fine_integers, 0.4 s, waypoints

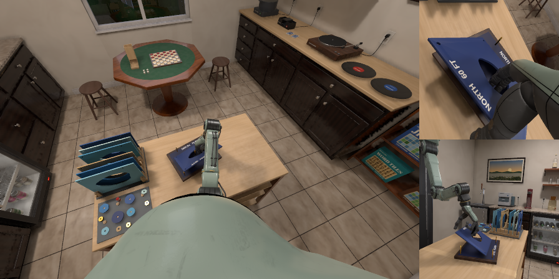R 603 -70 134, -29 -29 -91, 64 65 -41, 92, tips 20 1 149, 30 112 150, 8 111 150, -14 48 79. Base. Camera 104 -10 974, 59 -9 -81, -15 -99 0
60305,-6992,13371,-11138,-27084,5790,9180,1953,51,14859,3046,11182,14981,790,11099,14965,-1361,4844,7921,0,0,0

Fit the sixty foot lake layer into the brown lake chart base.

60177,-7079,13162,-11120,-27091,5754,8907,1968,74,14899,3049,10612,15043,789,11163,14965,-1368,4894,7943,2,0,5
